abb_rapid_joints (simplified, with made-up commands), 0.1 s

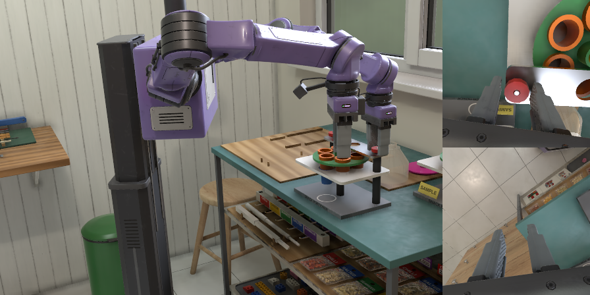R joints 155 62 23 111 -39 -93 54, 455 -355 266, 0 0 -100, -6 100 0, 32. L joints 105 -17 46 42 -18 -86 93, 583 -74 174, 0 0 -100, -38 92 0, 41. Torso joints 725. Base. Camera 324 -1486 634, -11 95 -30, 99 10 -7
T_ROB_R: MoveAbsJ [155.5,61.5,23.4,110.8,-39.3,-93.1,54.2], v10, fine, tool0;
T_ROB_R: g_MoveTo 31.8;
T_ROB_L: MoveAbsJ [105.0,-16.8,46.1,41.7,-17.6,-86.4,92.7], v10, fine, tool0;
T_ROB_L: g_MoveTo 40.7;
Set_torso [725.3];
Set_base [0.0,0.0,0.0];

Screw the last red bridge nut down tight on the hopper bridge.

T_ROB_L: MoveAbsJ [107.1,-18.8,39.5,41.8,-10.0,-84.3,124.9], v300, fine, tool0;
